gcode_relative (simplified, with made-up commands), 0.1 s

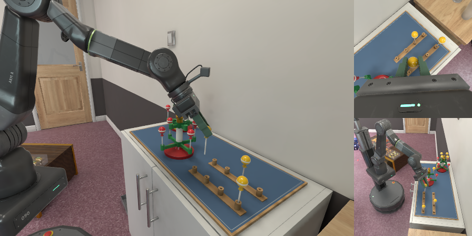R 715 44 178, 59 -1 -81, 0 -100 1, 26. Base. Camera 679 -455 378, -10 94 -32, 99 11 2

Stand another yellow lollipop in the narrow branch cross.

G91 G1 X-9.3 Y18.0 Z9.6 A-0.1 B-0.2 C-1.7 S22.2
